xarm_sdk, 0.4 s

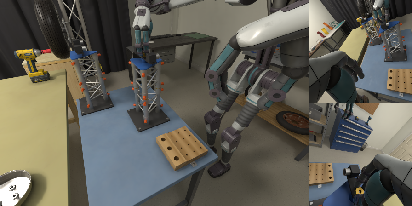R 604 -94 1091, 2 4 -100, 55 84 5, 17, tips 21 35 154, 34 70 155, 9 74 155. L 561 380 1134, 0 0 -100, -70 71 0, 48, tips 21 -24 153, 34 -92 155, 10 -93 155. Base. Camera 797 528 1283, -29 -75 -60, -93 36 -1
right.set_servo_cartesian([604.3, -93.9, 1090.8, 177.3, -0.3, 146.8])
right.set_gripper_position(120)
right.move_thumb(20.9, 34.5, 153.8)
right.move_index(34.1, 69.6, 155.2)
right.move_middle(8.9, 73.9, 154.6)
left.set_servo_cartesian([561.3, 380.3, 1133.7, -179.9, -0.2, -135.5])
left.set_gripper_position(345)
left.move_thumb(21.1, -23.7, 153.5)
left.move_index(34.1, -91.9, 154.7)
left.move_middle(9.6, -92.8, 154.6)
base.move(0.0, 0.0, 0.0)

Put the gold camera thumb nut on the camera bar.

right.set_servo_cartesian([604.9, -95.7, 1088.6, 177.5, 0.1, 109.1])
right.set_gripper_position(15)
right.move_thumb(23.6, 49.1, 150.2)
right.move_index(32.1, 60.9, 152.2)
right.move_middle(8.4, 66.8, 151.7)
left.set_servo_cartesian([561.8, 380.0, 1133.6, -179.9, -0.2, -135.5])
left.set_gripper_position(348)
left.move_thumb(21.0, -23.8, 153.5)
base.move(-0.1, 0.0, 0.0)
